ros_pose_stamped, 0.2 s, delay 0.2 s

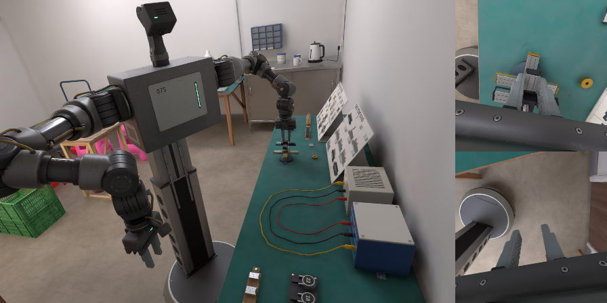R 414 -333 217, 0 0 -100, 56 -83 0, 33. L 111 617 112, 0 0 -100, 84 54 0, 21. Base. Camera 979 -441 780, -72 52 -46, 64 76 -13
right_pose: {position: {x: 0.4139, y: -0.3327, z: 0.2166}, orientation: {x: -0.955, y: -0.295, z: -0.001, w: 0.002}}
right_gripper: {position: 0.0330}
left_pose: {position: {x: 0.1112, y: 0.6167, z: 0.1119}, orientation: {x: 0.481, y: 0.877, z: 0.001, w: 0.000}}
left_gripper: {position: 0.0210}
base: {forward: 0.0000, left: 0.0000, turn_left: 0.000}

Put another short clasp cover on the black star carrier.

right_pose: {position: {x: 0.4141, y: -0.3324, z: 0.2168}, orientation: {x: -0.955, y: -0.295, z: -0.001, w: 0.001}}
left_pose: {position: {x: 0.1112, y: 0.6168, z: 0.1107}, orientation: {x: 0.481, y: 0.877, z: 0.001, w: 0.000}}
left_gripper: {position: 0.0346}
